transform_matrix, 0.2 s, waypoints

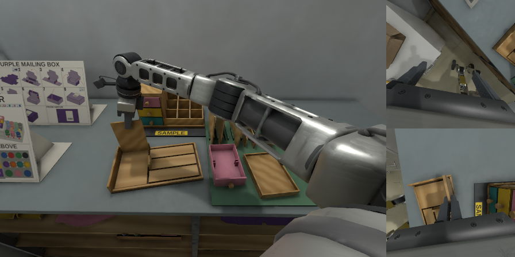R 596 -55 994, 9 24 -97, 94 -34 0, 4. L 401 339 1158, 0 0 -100, 0 -100 0, 110. Base. Head -30 41. Camera 113 -42 1348, 65 -37 -66, -49 -87 0
right matrix: 0.332 0.939 0.090 0.596 0.907 -0.344 0.243 -0.055 0.259 0.001 -0.966 0.994; gripper: 0.004
left matrix: 1.000 0.001 0.000 0.401 0.001 -1.000 0.000 0.339 0.000 0.000 -1.000 1.158; gripper: 0.110
base: 0.000 0.000 0.000
head: -0.517 0.718

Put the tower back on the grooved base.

right matrix: 0.332 0.939 0.091 0.596 0.907 -0.344 0.243 -0.055 0.260 0.001 -0.966 0.992; gripper: 0.000
